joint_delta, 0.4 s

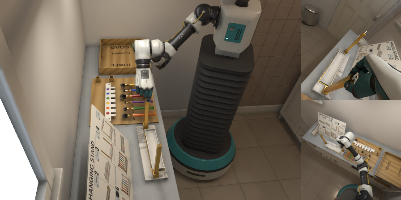R joints 40 34 101 48 -98 -10, 551 -354 223, 4 1 -100, 92 39 4, 1, tips 16 37 124, 16 61 125, 7 45 63, -10 43 56, -22 42 51. Torso joints 345. Base. Camera 1408 -177 1016, -72 -14 -68, -24 97 6

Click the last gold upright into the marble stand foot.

R487500496499509496499t503530485i506470486m500500499r500500500l500500500 B500500500
